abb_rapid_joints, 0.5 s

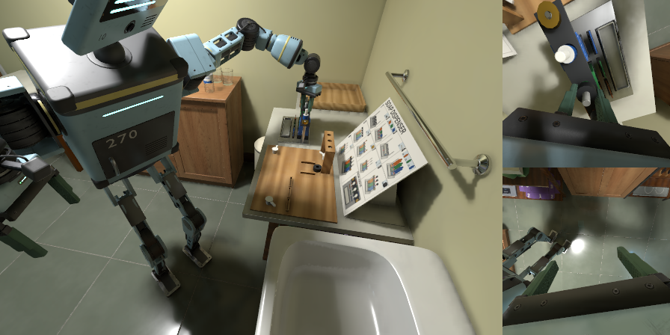R joints 120 70 -67 134 -73 99 -162, 363 -274 296, 10 12 -99, 75 -66 -1, 110. L joints 67 108 -68 79 110 -67 56, 260 746 133, 1 0 -100, -100 6 -1, 33. Torso joints 399. Base. Camera 823 -210 657, -54 54 -64, 72 70 -1
T_ROB_R: MoveAbsJ [120.2,70.0,-66.7,134.0,-73.2,98.8,-162.2], vmax, fine, tool0;
T_ROB_R: g_MoveTo 110.0;
T_ROB_L: MoveAbsJ [67.4,108.3,-67.9,79.0,110.4,-67.4,56.1], vmax, fine, tool0;
T_ROB_L: g_MoveTo 33.0;
Set_torso [399.1];
Set_base [0.0,0.0,0.0];

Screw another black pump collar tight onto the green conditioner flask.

T_ROB_R: MoveAbsJ [120.1,70.0,-66.8,134.1,-73.3,98.8,-162.1], vmax, fine, tool0;
T_ROB_L: MoveAbsJ [71.8,107.6,-70.5,78.8,108.6,-68.8,13.0], vmax, fine, tool0;
T_ROB_L: g_MoveTo 30.5;
Set_base [0.1,0.0,0.0];
